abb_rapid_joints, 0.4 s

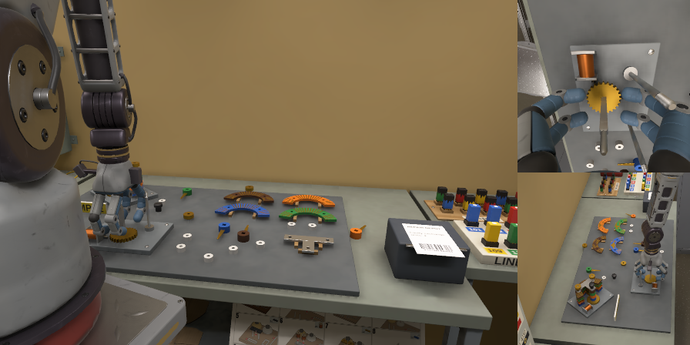R joints -31 40 128 0 12 17, 592 219 45, 0 0 -100, 97 24 0, 46, tips 19 -31 130, 18 31 131, -18 31 131, -18 -31 130. Torso joints 498. Base. Camera 84 -312 388, 87 38 -31, 40 -92 1
MoveAbsJ [-31.4,40.3,127.9,0.3,12.0,17.0], vmax, fine, tool0;
g_MoveTo 45.6;
Set_thumb [18.7,-30.6,130.4];
Set_index [18.4,31.0,131.1];
Set_middle [-18.4,31.1,131.0];
Set_ring [-18.4,-30.8,130.5];
Set_torso [498.2];
Set_base [0.0,0.0,0.0];

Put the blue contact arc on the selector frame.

MoveAbsJ [-31.4,29.1,128.5,0.2,22.7,17.2], vmax, fine, tool0;
g_MoveTo 46.0;
Set_thumb [18.7,-30.7,130.3];
Set_index [18.4,31.1,131.0];
Set_middle [-18.4,31.3,131.0];
Set_ring [-18.4,-30.9,130.4];
Set_base [0.1,0.1,0.0];
